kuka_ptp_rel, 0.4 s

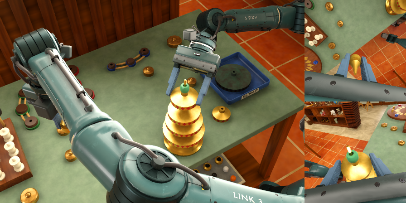R joints 54 42 -55 103 -70 61 -50, 441 -30 205, -6 87 -49, 100 7 0, 71. L joints 113 25 -112 55 114 -93 123, 592 224 295, -1 0 -100, -99 -11 1, 27. Torso joints 380. Base. Camera 195 504 891, 35 -54 -77, -87 -49 -5

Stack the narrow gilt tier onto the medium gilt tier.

R: PTP_REL {A1 -1.17, A2 -0.19, A3 -0.35, A4 -0.65, A5 -0.34, A6 -0.53, A7 -1.42}
R: GRIP(60.9)
L: PTP_REL {A1 -0.06, A2 -0.08, A3 0.00, A4 -0.17, A5 0.01, A6 -0.02, A7 -0.08}
L: GRIP(0.0)
